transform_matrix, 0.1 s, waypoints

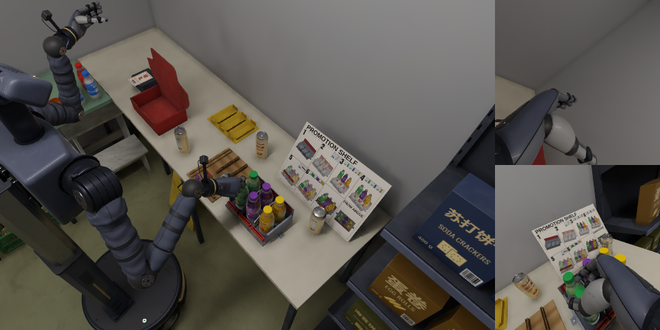R 484 -365 218, 70 33 -63, 43 -90 0, 16, tips 15 25 125, 15 69 126, 7 44 74, -10 40 66, -21 39 59. L 546 331 607, 92 -40 5, -40 -92 -1, 96, tips 15 12 123, 21 -106 124, 4 -106 125, -13 -107 122, -28 -104 102. Base. Camera -70 -867 1272, 47 38 -80, 62 -78 -1
right matrix: 0.571 0.428 0.700 0.484 0.273 -0.904 0.331 -0.365 0.774 0.002 -0.633 0.218; gripper: 0.016; thumb: 0.015 0.025 0.125; index: 0.015 0.069 0.126; middle: 0.007 0.044 0.074; ring: -0.010 0.040 0.066; little: -0.021 0.039 0.059
left matrix: -0.049 -0.399 0.916 0.546 0.013 -0.917 -0.398 0.331 0.999 -0.008 0.050 0.607; gripper: 0.096; thumb: 0.015 0.012 0.123; index: 0.021 -0.106 0.124; middle: 0.004 -0.106 0.125; ring: -0.013 -0.107 0.122; little: -0.028 -0.104 0.102
base: 0.000 0.000 0.000

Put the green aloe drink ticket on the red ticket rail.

right matrix: 0.590 0.543 0.597 0.487 0.385 -0.839 0.383 -0.338 0.709 0.004 -0.705 0.222; gripper: 0.013; thumb: 0.015 0.030 0.123; index: 0.016 0.064 0.124; ring: -0.010 0.040 0.065; little: -0.021 0.040 0.060
left matrix: -0.048 -0.399 0.916 0.546 0.014 -0.917 -0.398 0.331 0.999 -0.006 0.050 0.606
base: 0.000 0.000 0.001
